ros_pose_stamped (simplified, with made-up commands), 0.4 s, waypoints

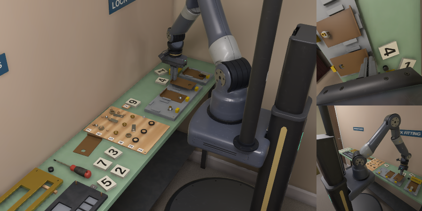R 414 -254 46, 0 1 -100, 100 -6 0, 2. Base. Camera -260 1253 1008, 37 -74 -57, -89 -46 2
pose: {position: {x: 0.4138, y: -0.2538, z: 0.0460}, orientation: {x: -0.730, y: -0.684, z: -0.001, w: 0.004}}
gripper: {position: 0.0023}
base: {forward: 0.0000, left: 0.0000, turn_left: 0.000}

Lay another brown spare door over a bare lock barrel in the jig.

pose: {position: {x: 0.4144, y: -0.2542, z: 0.0435}, orientation: {x: -0.716, y: -0.698, z: -0.001, w: 0.005}}
gripper: {position: 0.0000}
base: {forward: 0.0000, left: 0.0001, turn_left: 0.000}
